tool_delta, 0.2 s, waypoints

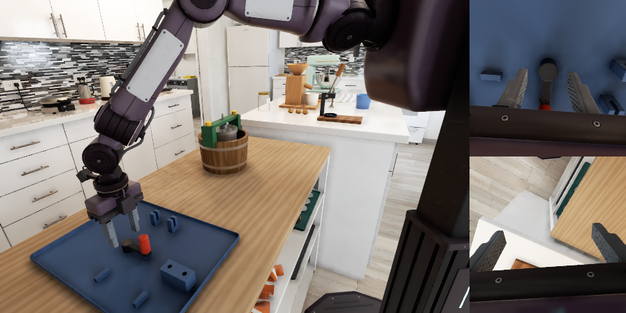R 476 6 908, 0 100 0, -100 0 -6, 110. L -279 389 471, 0 100 0, 49 0 87, 50. Base. Camera 440, -1 38 92, 100 3 0

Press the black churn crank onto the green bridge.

R500500500 L500500522500500500460 B500500500
